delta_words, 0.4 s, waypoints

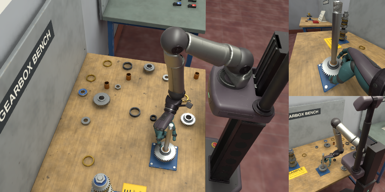R 178 1147 701, 21 82 -53, -79 -17 -59, 47, tips 15 3 123, 15 87 121, 6 44 74, -10 40 66, -21 39 59. Base. Camera 1236, 5 76 65, 100 -6 0

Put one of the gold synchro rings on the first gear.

R left 36 up 24 away 71 tipaway 1 cw 8 tipright 1 close 6t500507496i500498500m500500501r500500501l500500501
